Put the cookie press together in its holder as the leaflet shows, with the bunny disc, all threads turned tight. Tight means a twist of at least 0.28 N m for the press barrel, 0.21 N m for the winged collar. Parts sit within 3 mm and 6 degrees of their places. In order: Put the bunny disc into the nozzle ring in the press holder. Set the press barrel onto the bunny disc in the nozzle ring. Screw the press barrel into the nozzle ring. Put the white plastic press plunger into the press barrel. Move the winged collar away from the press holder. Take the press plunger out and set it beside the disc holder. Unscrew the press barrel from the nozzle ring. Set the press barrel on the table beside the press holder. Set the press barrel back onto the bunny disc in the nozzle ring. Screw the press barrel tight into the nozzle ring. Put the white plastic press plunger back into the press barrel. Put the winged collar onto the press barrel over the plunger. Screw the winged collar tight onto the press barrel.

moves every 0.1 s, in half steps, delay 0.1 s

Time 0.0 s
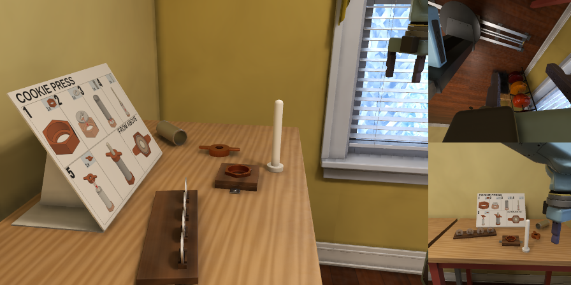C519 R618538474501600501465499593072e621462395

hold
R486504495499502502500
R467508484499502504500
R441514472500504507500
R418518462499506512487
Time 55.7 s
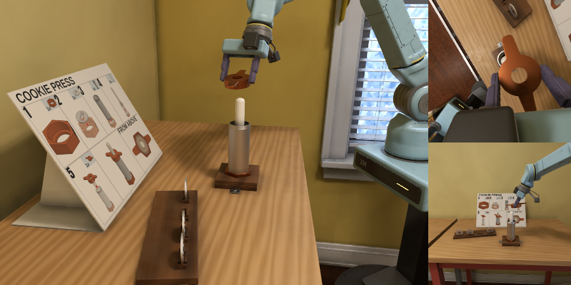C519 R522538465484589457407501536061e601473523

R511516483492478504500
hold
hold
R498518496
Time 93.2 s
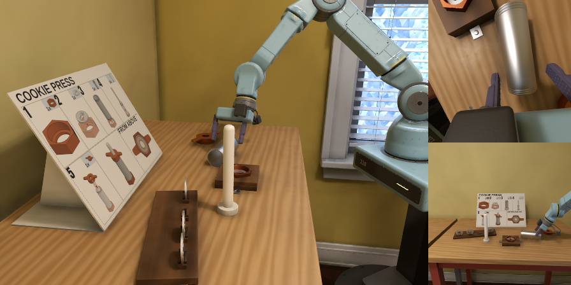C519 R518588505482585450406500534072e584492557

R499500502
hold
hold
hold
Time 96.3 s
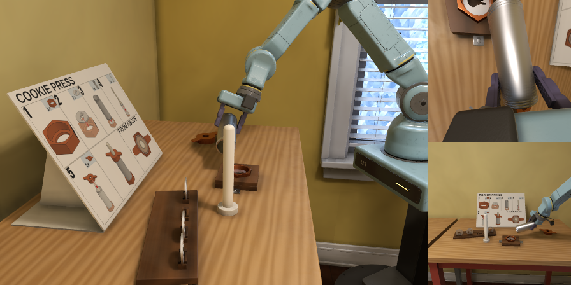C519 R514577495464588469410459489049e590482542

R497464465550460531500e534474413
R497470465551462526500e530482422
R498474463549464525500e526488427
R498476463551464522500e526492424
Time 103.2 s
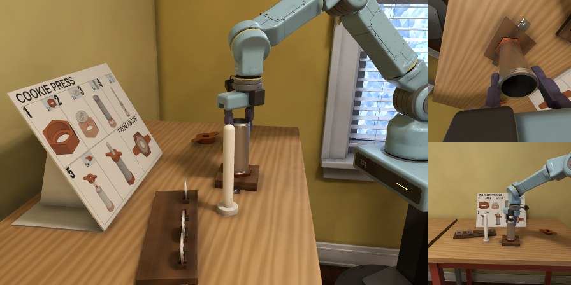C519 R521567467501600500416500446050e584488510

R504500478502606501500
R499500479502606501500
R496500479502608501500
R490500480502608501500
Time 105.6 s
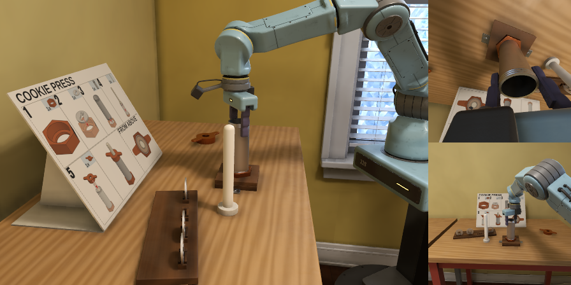C519 R514568469500600500528500404050e593500473

R513498500500566500500
R510498497500546500500
R506498499499530502514
R503498500499514502500
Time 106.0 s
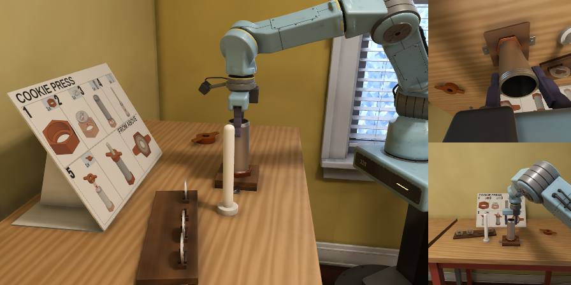C519 R517568470500600501483501401050e597502467

hold
hold
hold
hold
R502500507
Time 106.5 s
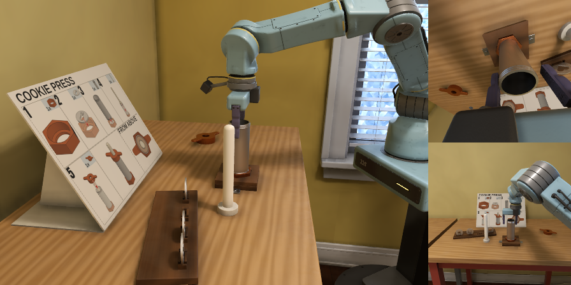C519 R517568470500600500480500402064e597502466

R501498511500496500500
R494498511500474500500
R486500505500448500500
R478502499500420500500
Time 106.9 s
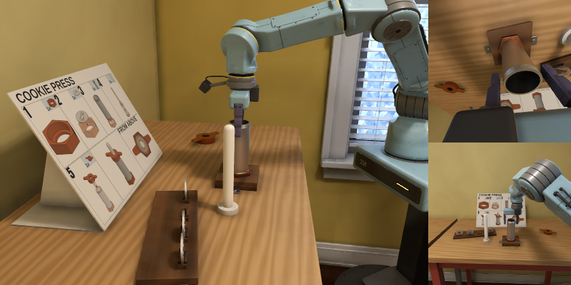C519 R516568471500600500493500400064e597501468

R473500492501400498500
R471500488501392498500
R475502483500390500500
R481500478500390500500
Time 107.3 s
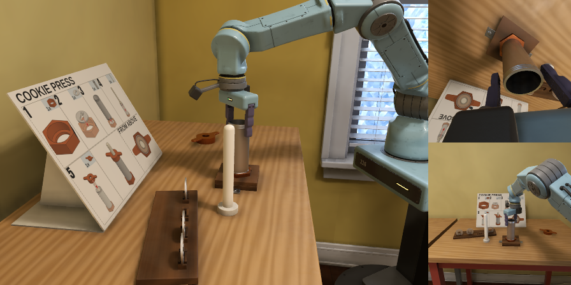C519 R511568470500600500563500423064e591499475

R485500473500390500500
R490500470500388497500
R496500469501388498500
R503502470500390500500
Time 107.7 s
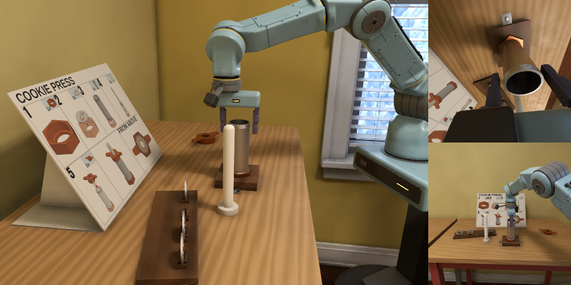C519 R508568464500600500600500495064e586500481

R509500472500390500500
R514500475500390500500
R520500477498390499500
R526500482501390498500
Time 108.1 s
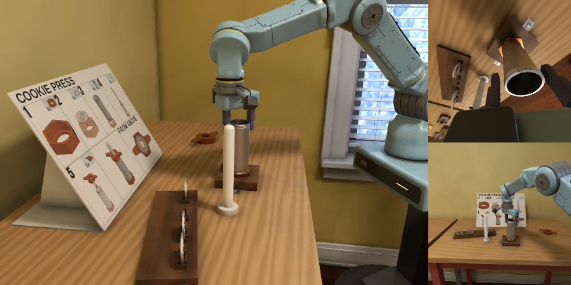C519 R510568458500600500570500571064e585499484

R527500488500390500500
R529502495500392500500
R530502500500390500500
R531500506501388498500
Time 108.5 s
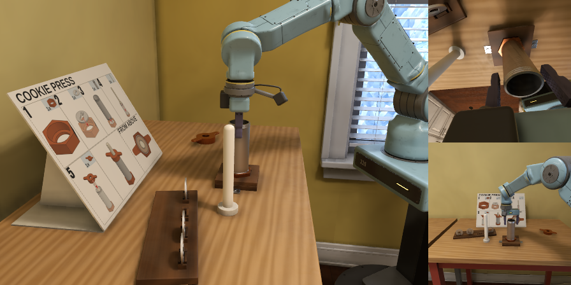C519 R516568456500600500494500600064e587494489

R527500513501392498500
R525500519500390500500
R521500521498390499500
R515500524498392499500
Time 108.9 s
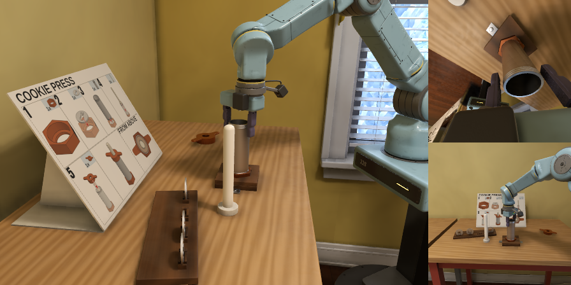C519 R522568459500600500421500562064e588489497

R508500529500394500500
R504500531500394500500
R498500529500394500500
R492502527500396500500
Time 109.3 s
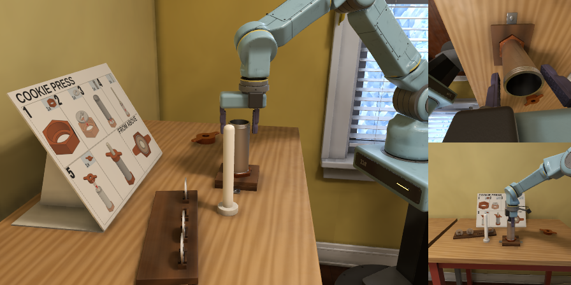C519 R524568465500600500401500486064e587487506

R489500524498398499500
R483500522498400499500
R478502519500400500500
R477500513500406500500
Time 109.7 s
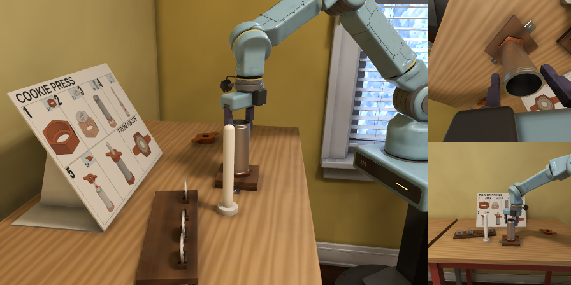C519 R521568470500600500438500421064e584488513

R480500507500416500500
R484502505500434500500
R488500503500454500500
R491500498500470497493
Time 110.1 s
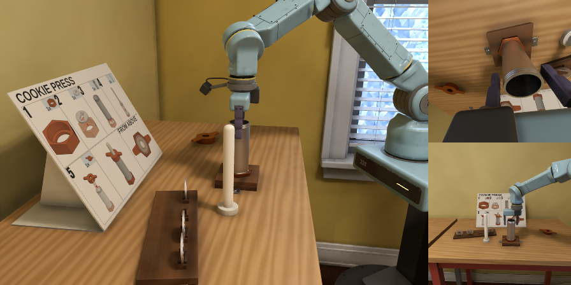C519 R517568471500600500492500400064e580491517

R496500489
R501500486500496500460
R500500493500500500460
R498500499500500500460
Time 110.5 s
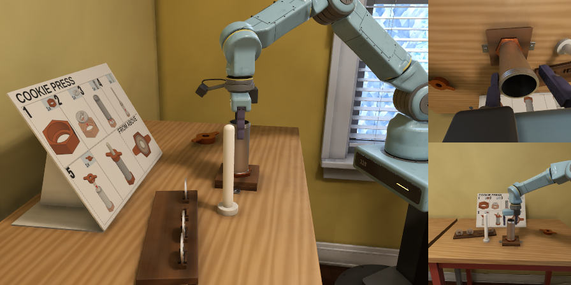C519 R516568470500600500501500400056e578493517

R500502500500500500460
R500502500500500500490
R500500500500502500490
R500500500500500500490
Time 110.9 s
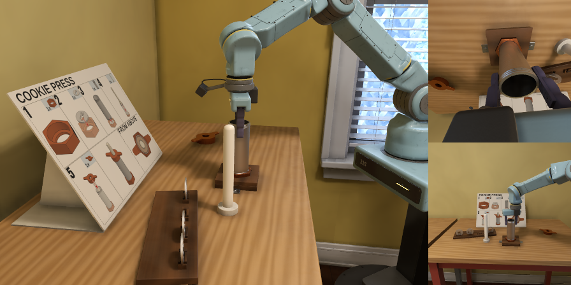C519 R516568470500600500501500400050e578493517

hold
hold
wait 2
R506500499500526500500
R511500499502554501500
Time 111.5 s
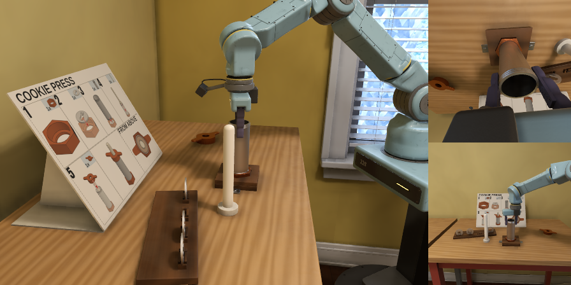C519 R516568470501600499493499400050e578493517

R516500495502576501500
R518502493502592501500
R516502489502600501500
R514500485502600501500
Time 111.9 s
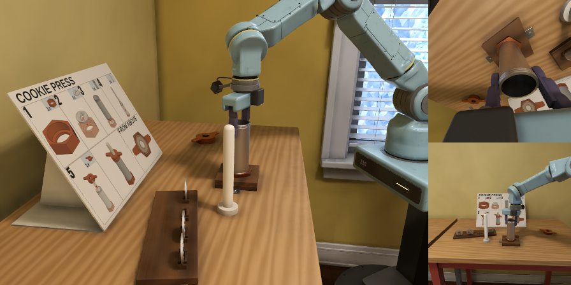C519 R520568468500600499441499419050e581490514

R512500484502598501500
R509500482502602501500
R505500481502606501500
R499500479502606501500
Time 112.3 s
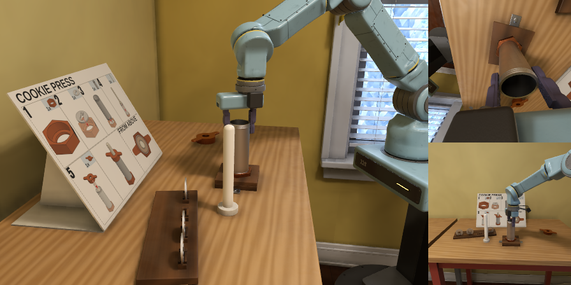C519 R522568464500600499402500482050e585488508

R496500479502608501500
R491500478502608501500
R487500480502608501500
R482500484502612501500
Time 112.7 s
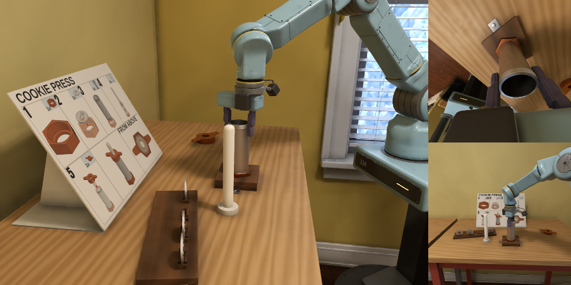C519 R520568459500600500426500568050e587489497

R480500487502612501500
R478500493502614501500
R475500496502614501500
R476498502502614501500
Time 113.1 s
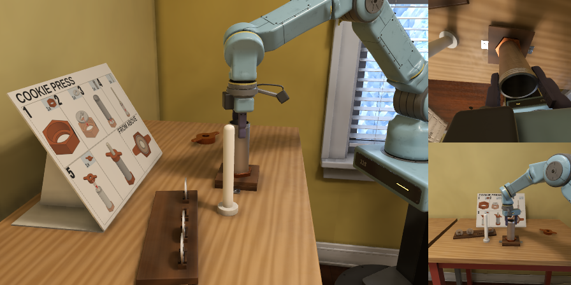C519 R516568457500600500493500600050e587493491

R477498507500614503500
R479498511500612503500
R481498515502614501500
R485500519502616501500
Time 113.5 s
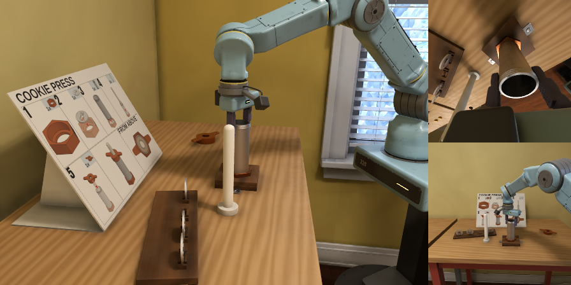C519 R512568459501600500571500570050e586497486

R490500523500614503500
R495500524500614503500
R499498524502614501500
R505498524502612501500
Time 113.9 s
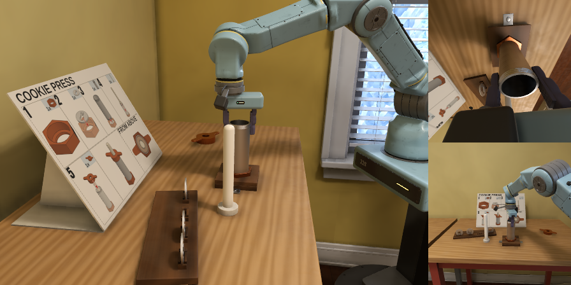C519 R510569464501600500600499491050e587499481

R509498522499612502500
R511498519500600503500
R512498514502586501500
R511498509502570501500
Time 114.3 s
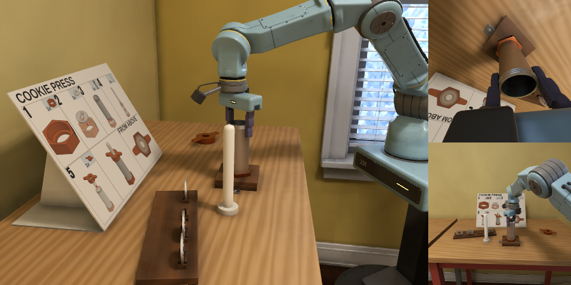C519 R512569468500600500563499423050e591499476

R510498507500556500500
R506498505500542500500
R506498502502530501500
R504498501502522501500
